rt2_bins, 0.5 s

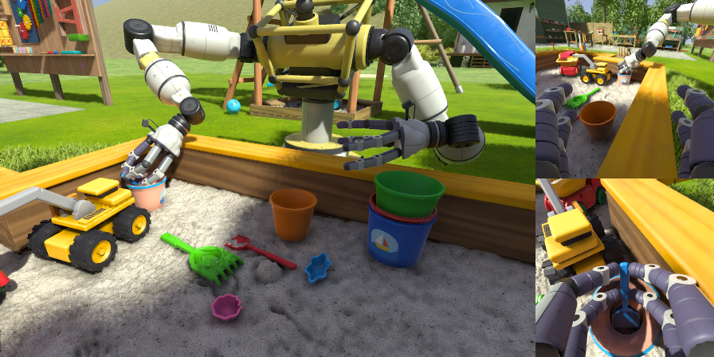R 885 -398 179, 72 -29 -63, -39 -92 -2, 15, tips 30 -20 234, 29 20 233, -29 20 232, -29 -20 232. L 607 302 333, 33 -93 -15, -94 -34 4, 202, tips 29 117 235, 29 -117 234, -29 -117 234, -29 117 234. Camera 1529 501 599, -81 -43 -39, -47 88 0

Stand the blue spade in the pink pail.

0 123 130 139 128 128 128 229 128 122 129 128 135 129 128 134 129 128 121 129 128 128 128 128 128 128 0 128 128 128 128 128 128 128 128 128 128 128 128
